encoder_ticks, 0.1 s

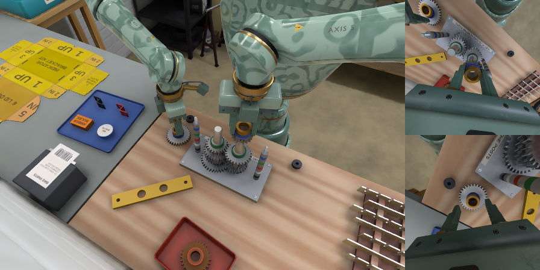R joints 92 42 -116 117 -127 78 -81, 378 -181 65, 0 0 -100, 68 73 0, 56. L joints 111 16 -111 105 126 -84 131, 404 32 199, 0 0 -100, -39 92 0, 35. Torso joints 390. Base. Camera 726 120 625, -50 -30 -81, -49 87 -2
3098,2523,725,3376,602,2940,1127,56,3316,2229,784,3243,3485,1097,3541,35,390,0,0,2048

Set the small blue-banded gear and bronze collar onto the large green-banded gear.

3093,2517,720,3368,600,2931,1109,56,3306,2227,780,3243,3471,1104,3542,25,390,0,0,2048
